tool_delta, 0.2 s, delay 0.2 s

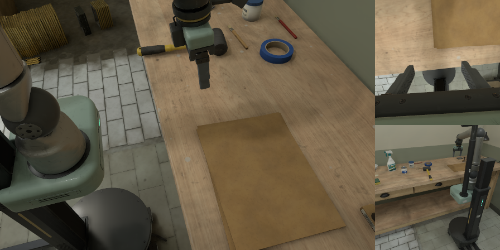R 17 390 465, 10 100 2, 22 0 -98, 85. Base. Camera 1494, -1 78 62, 100 2 0

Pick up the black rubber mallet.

R508407531500513503500
